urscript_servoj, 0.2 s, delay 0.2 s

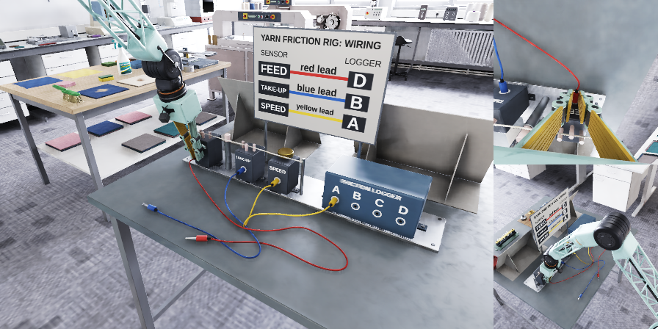R joints -3 35 105 -2 24 5, 871 44 76, 28 0 -96, 0 100 0, 14. Torso joints 52. Camera 149 -687 582, 71 51 -48, 57 -82 -2
servoj([-0.0594, 0.6087, 1.8248, -0.0431, 0.4259, 0.0943])
rq_move(235)
set_torso([0.052])

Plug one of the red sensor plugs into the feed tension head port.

servoj([-0.0586, 0.6078, 1.8355, -0.0434, 0.3943, 0.0915])
rq_move(255)
